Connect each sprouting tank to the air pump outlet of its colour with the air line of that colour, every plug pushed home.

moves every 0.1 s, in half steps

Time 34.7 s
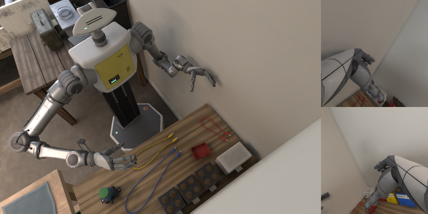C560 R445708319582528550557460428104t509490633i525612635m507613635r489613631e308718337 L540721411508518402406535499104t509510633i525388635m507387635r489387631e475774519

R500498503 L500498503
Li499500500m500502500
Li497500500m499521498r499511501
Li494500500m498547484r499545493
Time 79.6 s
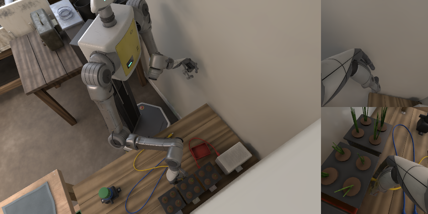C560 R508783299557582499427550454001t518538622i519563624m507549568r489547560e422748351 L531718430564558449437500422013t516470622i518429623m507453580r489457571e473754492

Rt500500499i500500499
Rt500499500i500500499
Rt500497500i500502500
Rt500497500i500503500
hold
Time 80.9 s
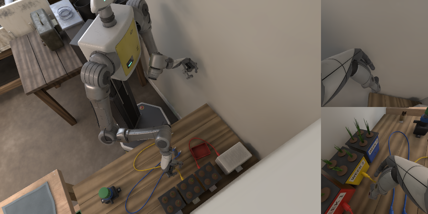C560 R502775311567572483439541433013t516530622i518572624m506546579r489543571e405751358 L531718430564557449437500422013t516470622i518429623m507453580r489457571e473755492

R480490544461470475500e394488520
R481492541465462480500
R481494539473454491500
R481496537480448501500e418456461
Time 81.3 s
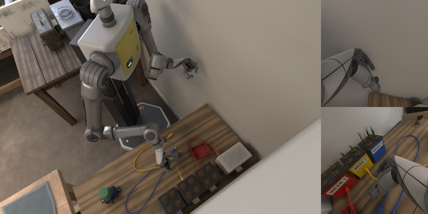C560 R498774319578562489465529411013t516530622i518572624m507547580r489543571e385747360 L531718430564557449437500422013t516470622i518429623m507453580r489457571e473754492

R483496533482444505500e425446446
R483498533482444505500e433442442
R484502530483444502500
R485504528484444499500
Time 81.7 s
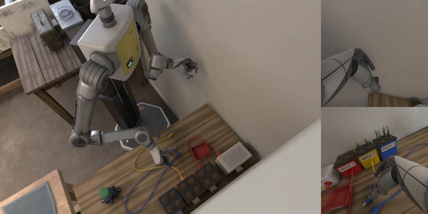C560 R495774326576564512502516401013t516530622i518572624m507547580r489543571e371736349 L531718430564557449437500422013t516470622i518429623m507453580r489457571e473754492

R484506526482444496500
R486508525482444496500e463444458
R487510522482446500500e481442445
R490510521481450507500
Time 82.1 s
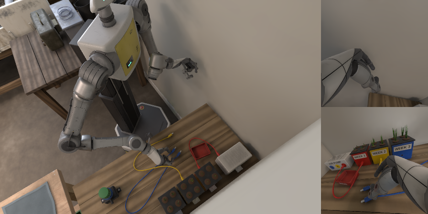C560 R492776332568567531539504408013t516530622i518572624m507547580r489543571e364725340 L531718430564557449437500422013t516470622i518429623m507453580r489457571e473754492

R494510519475452517500
R497508517472456523500
R498510514468460525500
R497512513465462524500
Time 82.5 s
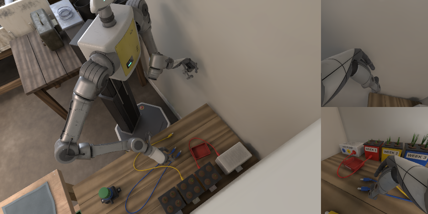C560 R491780335545583533565494425013t516530622i518572624m507547580r489543571e370712324 L531718430564557449437500422013t516470622i518429623m507453580r489457571e473754492

R497512513466468522500
R498512510471474517500e545470460
R502510508477482512500e536482473
R501506506484488508500
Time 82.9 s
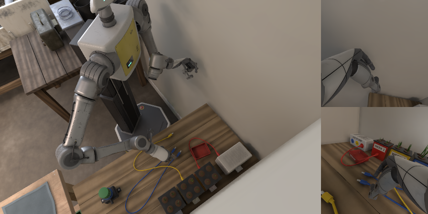C560 R491783336531593521578488438013t516530622i518572624m507547580r489543571e378706315 L531718430564557449437500422013t516470622i518429623m507453580r489457571e473754492

R500502504493494504500
hold
hold
hold
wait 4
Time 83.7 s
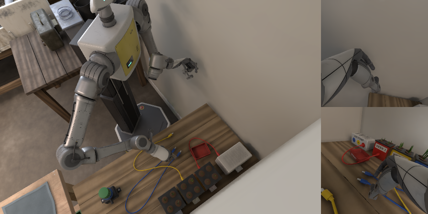C560 R491783336530593520579488440013t516530622i518572624m507547580r489543571e380705314 L531718430564557449437500422013t516470622i518429623m507453580r489457571e473754492

R505502511
R514508520t500502500i500498500
R519514524i500497499
R516518523498498501500t501509498i502491497m500500498r500500498
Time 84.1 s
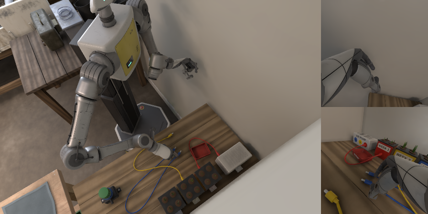C560 R494786340530593520579488440011t516531622i518570624m507547580r489543571e382709315 L531718430564558449437500422013t516470622i518429623m507453580r489457571e473754492

R512518519t500502500i500498500m500500501r500500501
R506516512t501506498i501494498m500500499r500500499
R501512506t499497501i499502502m500501502r500500501
R498508505
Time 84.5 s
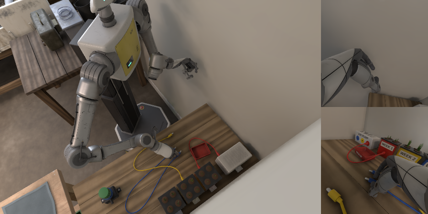C560 R495789342529593520580488441005t517535622i519567623m507547580r489543571e384713317 L531718430564557449437500422013t516470622i518429623m507453580r489457571e473754492

R493504508503500501500i499503501
R486502512505500506500t500499500
R488502511508500512500
R494502505510500515500
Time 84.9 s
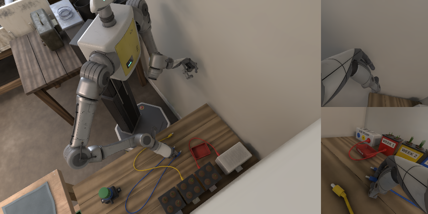C560 R493790343524594524580495440009t517533622i518569624m507547581r489543571e384712316 L531718430564557449437500422013t516470622i518429623m507453580r489457571e473754492

R499500503508500512500
hold
hold
hold
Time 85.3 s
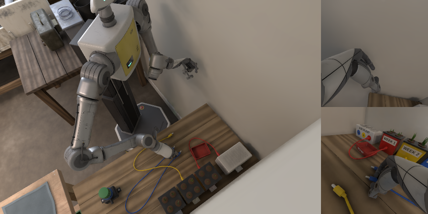C560 R493791344521594527580500440009t517533622i518569623m507547581r489543571e387710314 L531718430564557449437500422013t516470622i518429623m507453580r489457571e473754492

hold
hold
hold
Rt500503500i500497500
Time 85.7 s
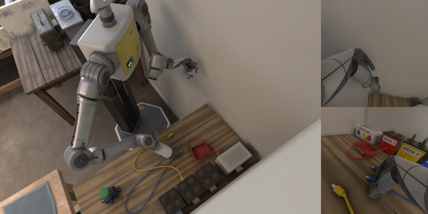C560 R493791344521594527580500440009t517533622i518569623m507547581r489543571e387710314 L531718430564557449437500422013t516470622i518429623m507453580r489457571e473754492

Rt501504500i501495500
Rt500501500i500498500
Rt500504499i500496498m500500499
Rt500501500i500499500
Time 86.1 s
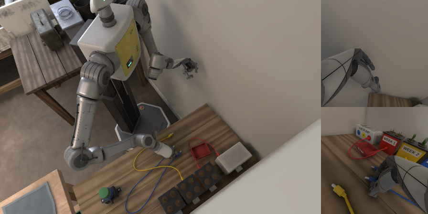C560 R493791344521594527580500440003t517537622i519565623m507547580r489543571e387710314 L531718430564557449437500422013t516470622i518429623m507453580r489457571e473754492

Rt500503499i500497499
Rt500507498i501492497m500500497r500501498
Rt501513496i503487494m500500496r500500497
R499490503t501513495i503487493r500500497e507492492
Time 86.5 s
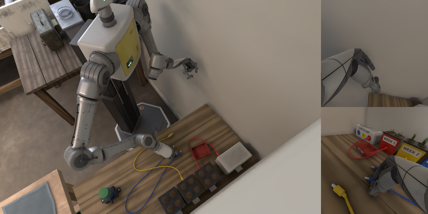C560 R493790344521594527580500440000t518539621i520563623m507547576r489544569e387710314 L531718430564557449437500422013t516470622i518429623m507453580r489457571e473754492

R501478506t501514495i502487494m500500497r500500497
R506464512504502498500t501514495m500500497r500500497
R516454523510506497500t501513495m500500497r500500497
R531452534519514493500t501513495m500500497r500500497
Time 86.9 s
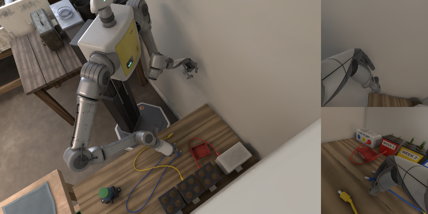C560 R495783347523592531578501438000t518539621i519563623m507547573r489544565e388707312 L531718430564557449437500422013t516470622i518429623m507453580r489457571e473755492

R541456542533524486500t501513495i503486493m500500497r500501497
R549466544541532479500t501513495m500500497r500501497e497556538
R557474545544536476500t501513495m500500497
R564482546540538477500t501513495m500501498r500501498
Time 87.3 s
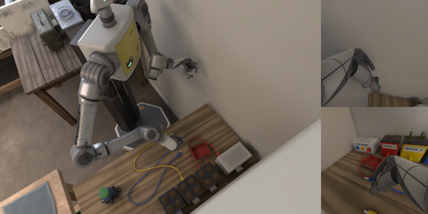C560 R507776356545576548563512423000t518539621i520562623m507547569r489545562e388718319 L531718430564558449437500422013t516470622i518429623m507453580r489457571e473755492

R574486548537540481500t501513495m500501498
R586490546531544491500t501513495r500501499e559598586
R601492545524550503500t501513495r500501499e602592585
R606494541521554510500t501513495e625584591
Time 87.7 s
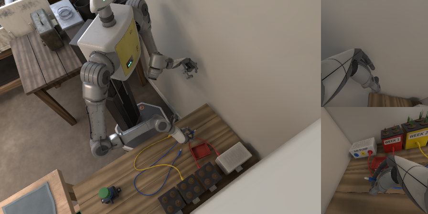C560 R528774365563563545535528411000t518539621i520562623m507548568r489546560e400738337 L531718430564557449437500422013t516470622i518429623m507453580r489457571e473754492

R599498533521556510500t501514495e625572600
R590500524519556506500e615556603
R582502517516558501500e609540604
R574502509514558497500e600526600
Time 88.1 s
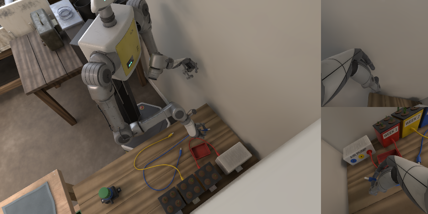C560 R547774368576560525497542409000t518539622i520562623m507548568r489546560e424751358 L531718430564558449437500422013t516470622i518429623m507453580r489457571e473754492

R572506504515558495500e595514595
R570508496515558499500e602500585
R572508491518554509500e618482573
R572510484525548519500e626466555
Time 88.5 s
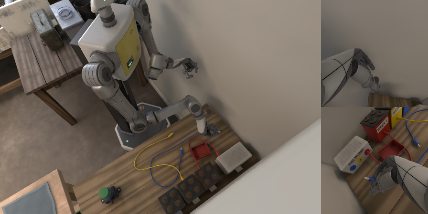C560 R563776366580560502462553424000t518539622i520562623m507548568r489546560e445751375 L531718430564557449437500422013t516470622i518429623m507453580r489457571e473754492

R573514476534542523500e630450540
R565516469539536523500e618444521
R553518467537526519500e598444502
R537518468531518513500
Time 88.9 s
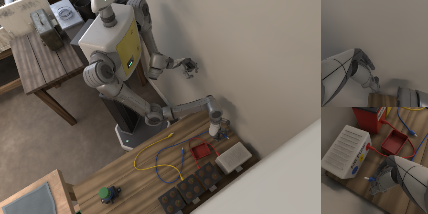C560 R576781359570571502438562451000t518539622i520562623m507548568r489546560e469741380 L531718431564557449437500422013t516470622i518429623m507453580r489457571e473755492

R522514473524510508500
R510508484515504503500
R503502492
hold
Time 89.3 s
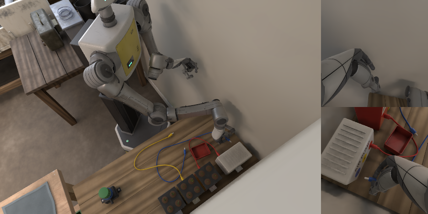C560 R578783357568573507436565459000t518539622i520562623m507548568r489546560e475736379 L531718430564557449437500422013t516470622i518429623m507453580r489457571e473755492

hold
hold
Ri501487494
hold
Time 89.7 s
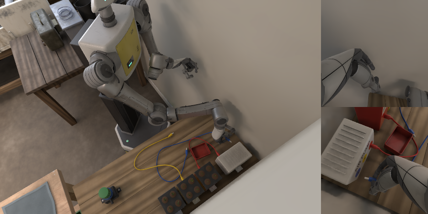C560 R578783356568573507436564459000t518539622i520562623m507548568r489546560e475736379 L531718430564557449437500422013t516470622i518429623m507453580r489457571e473755492

hold
hold
hold
hold
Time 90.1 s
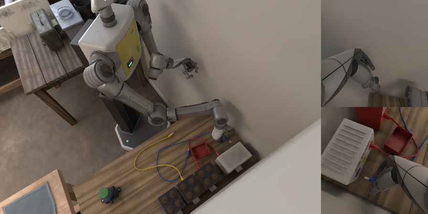C560 R578783356568573507436564459000t518540622i519563623m507548568r489546560e475736379 L531718430564557449437500422013t516470622i518429623m507453580r489457571e473755492

hold
hold
R500498496500504500500
R504498489500508500500t504521490i504480488m500500501
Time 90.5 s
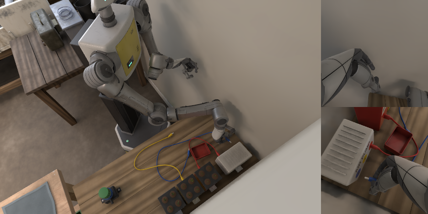C560 R578783356568573505435564460000t518540622i519563623m507548568r489546560e475736379 L531718430564557449437500422013t516470622i518429623m507453580r489457571e473755492

R506498486501510502500t505527486i506475483
R506498486501510502500t505527486
R506498486500512500500t505528485i506474483m500500499
R506496486500510500500t505528485
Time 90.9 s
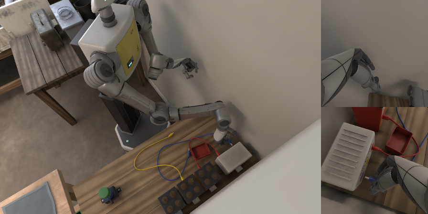C560 R580783352568573500431564465000t518540622i519562623m507548568r489546560e478733378 L531718430564557449437500422013t516470622i518429623m507453580r489457571e473755492

R504496489500506500500t505528485
R503498492
R504498494
R505496493
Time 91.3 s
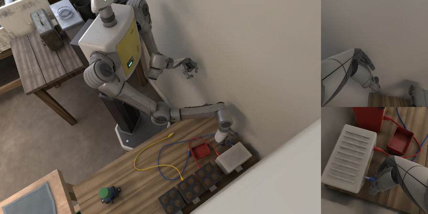C560 R581783350568573499431564467000t518540622i519562623m507548567r489546560e480732377 L531718430564557449437500422013t516470622i518429623m507453580r489457571e473755492

R504496491
R504498487
R505498484
R506498481
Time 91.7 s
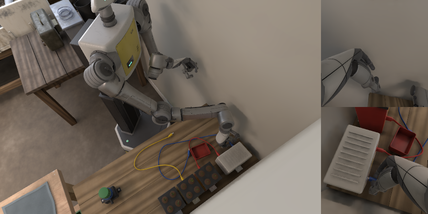C560 R582783348568573500431564466000t518540622i519562622m507548567r489546560e481730376 L531718431564557449437500422013t516470622i518429623m507453580r489457571e473755492

R505498479
R506498477
R504498482
Rt503528486i506474483
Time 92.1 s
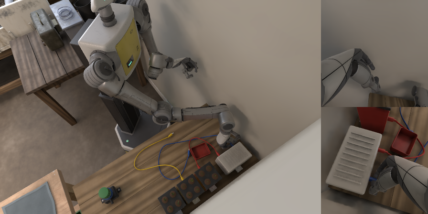C560 R583783347568573500431564466000t518540622i519562622m507548567r489546560e483729376 L531718431564557449437500422013t516470622i518429623m507453580r489457571e473755492

Rt503528486
Rt503528486
Rt503526487i505475484
R502496495t502521491i504480489
R500496504500500500500t501514494i502486493
R498496505500498500500t500505498i500495498
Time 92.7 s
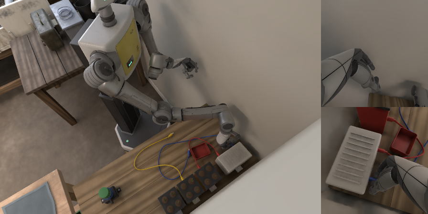C560 R583783347568573499431564466000t518540622i519562623m507548567r489546560e482729376 L531718431564557449437500422013t516470622i518429623m507453580r489457571e473754492

Rt500499500i500499500
R499496503i500500499
Rt500499500
Ri500500499
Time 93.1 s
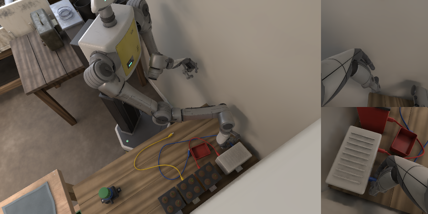C560 R583783347568573500431564466002t518538622i519564623m507548567r489546560e482729376 L531718430564557449437500422013t516470622i518429623m507453580r489457571e473755491

Rt500497500i500502500
Rt500496500i500503500
Rt500497500
hold
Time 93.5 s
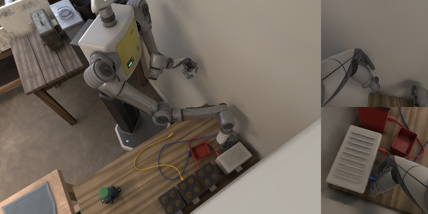C560 R583783348568573500431564466007t517534622i519567623m507548567r489546560e482729376 L531718430564557449437500422013t516470622i518429623m507453580r489457571e473755492

R495496503t500499500i500501500m500500501r500499501
R474482511497500499500t499496500i499503500m500499506r500498505
R446466518493500499500i499504500m500500507r500497507
R414462517473496496500m500500506r500498507e417564504
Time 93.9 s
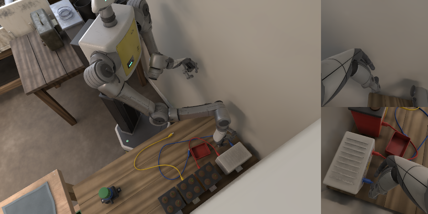C560 R576778350569573497432563463012t516531622i518571623m507548573r489543566e477734378 L531718430564558449437500422013t516470622i518429623m507453580r489457571e473755492

R392464512452490493500m500500506r500499506e386576497
R381472509444484490500m500499505r500500504e368574491
R382478506446478487500t500499500m500499505e359562477
R386486504453470486500m500500502e350548461
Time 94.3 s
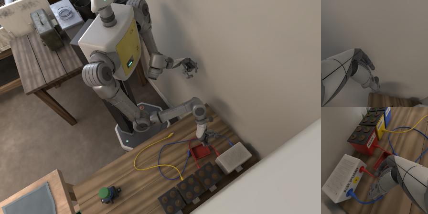C560 R552772351576562481443548433013t516530622i518572623m507547579r489543571e450749375 L531718431564557449437500422013t516470622i518429623m507453580r489457571e473754492

R385490502458462492500m500500501r500500501
R386492504466452499500e344520462
R387492503474446506500
R388496505477444507500
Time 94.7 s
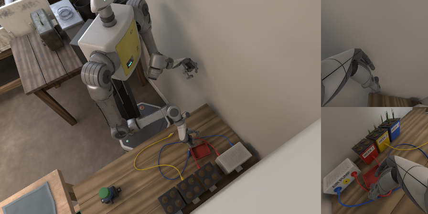C560 R529770352580560494471530409014t516530622i518572623m507547580r489543571e418754366 L531718430564557449437500422013t516470622i518429623m507453580r489457571e473754492

R387500508476444505500e346462417
R388506510477442503500e345440410
R389510511480442501500e350420412
R395514518483442502500e366408418
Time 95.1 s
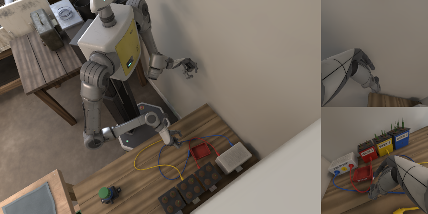C560 R506772354576563517510515402014t516530622i518572623m507547580r489543571e386743349 L531718430564557449437500422013t516470622i518429623m507453580r489457571e473754492

R402518523485444505500e395404421
R421520522482448518500e443412419
R441520521480454531500e491426420
R460520518474458538500e525444425
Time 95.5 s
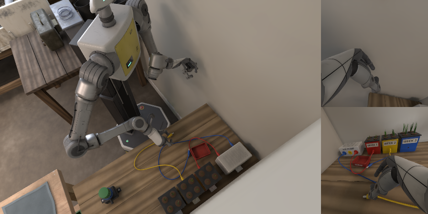C560 R490777359557576531542506409014t516530622i518572623m507547580r489543571e373725333 L531718430564557449437500422013t516470622i518429623m507453580r489457571e473754492

R470522520472462539500e541460439
R480522519472468534500e547480456
R488520517473472527500e548494471
R496516513479480520500
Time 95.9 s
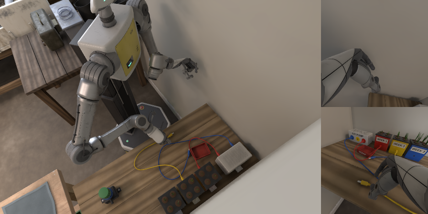C560 R486782362532592524560500420014t516530622i518572623m507547580r489543571e381721324 L531718430564557449437500422013t516470622i518429623m507453580r489457571e473754492

R500510509487486513500
hold
R499500503496498502500
hold
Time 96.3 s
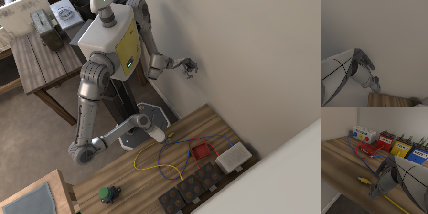C560 R486784363527594521564499423014t516530622i518572623m507547580r489543571e385721323 L531718430564557449437500422013t516470622i518429623m507453580r489457571e473754492

hold
hold
hold
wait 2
R506504508
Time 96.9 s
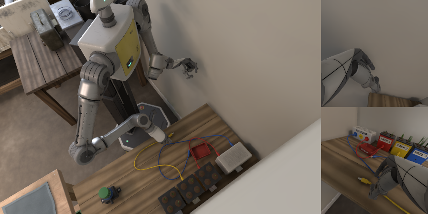C560 R486784363527594521563499423014t516530622i518572623m507547580r489543571e385722323 L531718430564557449437500422013t516470622i518429623m507453580r489457571e473755492

R514510515t500501500
R521516519t500500501
R521518519t500507498i501494498m500500499r500500499
R513518513500498500500t500501500i500500501m500500501r500501500
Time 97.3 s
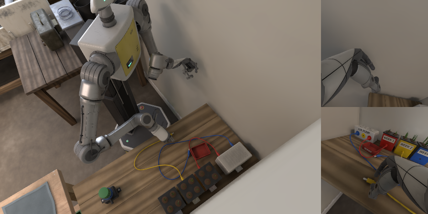C560 R490787366527594521563499423012t516531622i518571623m507547580r489543571e388726326 L531718430564558449437500422013t516470622i518429623m507453580r489457571e473755492

R507516510t500501500i500500501m500500501
R503512505t500509498i501493498m500500499r500500499
R500508504t500500501i500499500m499500500r500499500e506502499
R499504503t500503499i500496499
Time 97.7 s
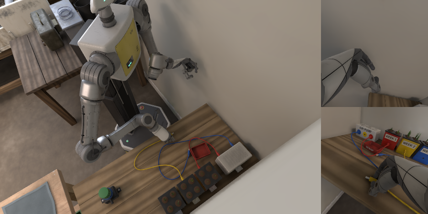C560 R491790367527594521564499423004t517536621i518567622m507547579r489543571e390728327 L531718430564557449437500422013t516470622i518429623m507453580r489457571e473755492

Rt499496502i499503502m500500501r500500501
Rt500498501
hold
Rt500499500
hold
R499500503
R499502503
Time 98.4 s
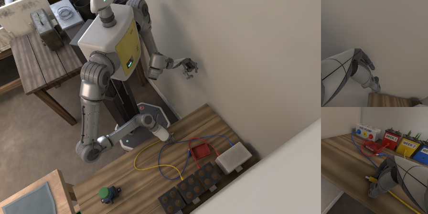C560 R491791367527594521564499423008t517533622i518569624m507547580r489543572e390728327 L531718430564557449437500422013t516470622i518429623m507453580r489457571e473755492

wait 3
R499500503t500499500
hold
hold
Rt500503500i500497500
Ri500497499
Rt501508498i502492497m500500498r500500497
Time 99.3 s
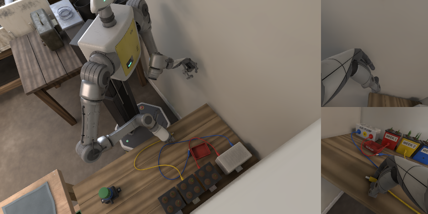C560 R491791367526594521564499423005t517535622i518566623m507547580r489543572e390728327 L531718430564557449437500422013t516470622i518429623m507453580r489457571e473755492

Rt501514495i502486494m500500496
Rt501514495i502486494r500500497
Rt500508497i501492497m500500497r500500497
Rt500504499i501496499m500500497r500500497
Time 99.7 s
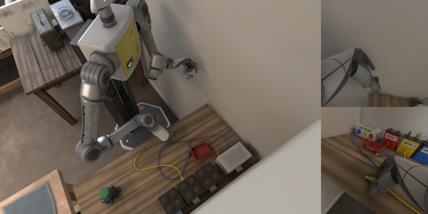C560 R491791367526594522564500423000t518538621i519563622m507547576r489543567e390728327 L531718430564557449437500422013t516470622i518429623m507453580r489457571e473755492

Rt500504499i501497499m500500497r500500497
Rt500504500m500500497r500500497
R499490503t500504499i500496498m500500497r500501497
R499478503t500505499i500494498m500500497r500501497
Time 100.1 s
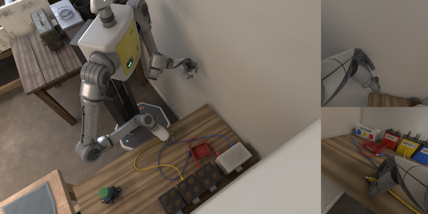C560 R491790367526594522564500423001t518538622i519563623m507547572r489544564e390728327 L531718430564557449437500422013t516470622i518429623m507453580r489457571e473755492

R504464504504502498500t500506498m500500497r500501497
R515450508508508494500t500506498i501494498m500501497r500501498
R527444509517516485500e503504505
R539448510528524475500t500506498m500501499r500502499e495512516
